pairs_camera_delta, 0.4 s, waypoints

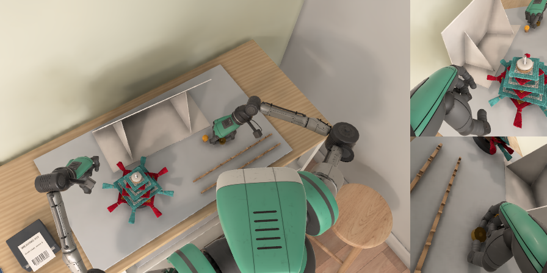R 66 20 1654, -7 47 88, -94 26 -22, 12, tips 18 27 106, 17 65 108, 6 43 68, -9 41 60, -21 40 55. L -354 137 1351, 17 52 84, -17 85 -49, 27, tips 16 -18 107, 16 -76 108, 6 -43 74, -10 -40 66, -22 -39 60. Base. Camera 2261, 8 -47 -88

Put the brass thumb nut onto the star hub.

R: position x=-4 y=-11 z=-31 rotation rx=-0.2 ry=+0.5 rz=+0.8 grip=-12 thumb thumb_x=-1 thumb_y=+4 thumb_z=-1 index index_x=+1 index_y=-7 index_z=-3 middle middle_x=+0 middle_y=+0 middle_z=-5 ring ring_x=-1 ring_y=+0 ring_z=-3 little little_x=+0 little_y=+1 little_z=-3 | L: position x=+0 y=+0 z=+0 grip=-1 thumb thumb_x=+1 thumb_y=+1 thumb_z=+0 index index_x=+0 index_y=+0 index_z=+0 middle middle_x=+0 middle_y=+0 middle_z=+0 ring ring_x=+0 ring_y=+1 ring_z=+0 little little_x=+0 little_y=+0 little_z=+0 | base forward=+0 left=+0 turn_left=+0.0
